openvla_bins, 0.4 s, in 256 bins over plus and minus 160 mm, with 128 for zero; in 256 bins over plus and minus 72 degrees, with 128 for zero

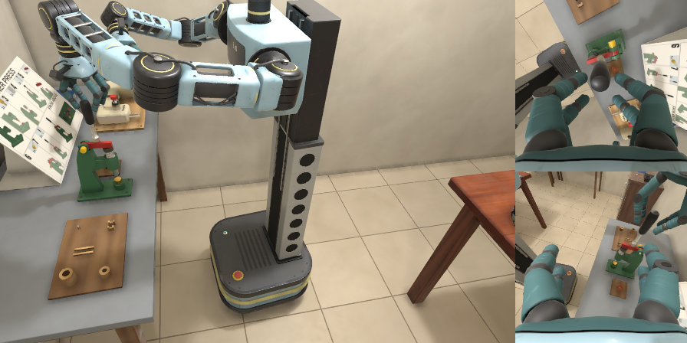R -397 -308 1038, 31 90 -31, -88 15 -45, 112, tips 19 -66 131, 19 66 131, -19 66 131, -19 -66 131. L -451 -186 909, -4 75 66, -98 -15 11, 36, tips 18 26 131, 19 -26 131, -19 -26 131, -19 25 131. Base. Camera 1574, 4 -75 -66

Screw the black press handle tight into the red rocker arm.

128 128 128 128 128 128 255 128 128 128 128 128 128 128 128 128 128 128 128 118 131 124 132 66 72 83 128 128 128 128 128 128 128 128 128 128 128 128 128 128 128
